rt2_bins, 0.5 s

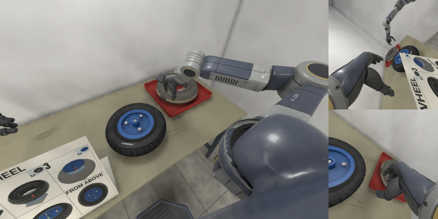R 488 -312 1043, 0 0 -100, 100 -8 0, 33, tips 15 14 124, 15 80 125, 6 44 74, -10 40 66, -22 39 60. L 474 255 1142, 25 -45 -86, -1 88 -47, 96, tips 15 12 123, 21 -105 125, 4 -106 125, -13 -107 122, -29 -105 102. Base. Camera 100 -42 1455, 57 -35 -74, -53 -85 0

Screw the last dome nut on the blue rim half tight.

1 128 128 128 128 128 128 167 128 128 128 128 128 128 128 128 128 128 128 128 128 128 128 128 128 128 128 128 128 0 128 128 128 128 128 128 128 128 128 128 128 128 128 128 128 128 128 128
